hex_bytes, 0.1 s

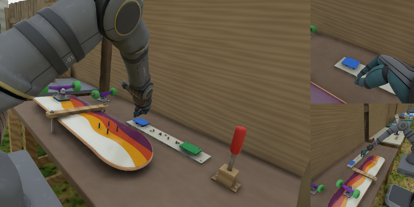R -40 270 728, -40 84 36, 67 0 74, 0, tips 13 32 105, 13 48 106, 5 36 62. Base. Camera 377, 4 28 96, 99 -14 0

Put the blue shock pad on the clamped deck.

82A8C985E800800800BA98007B68017FF84A7FF800800800800800800
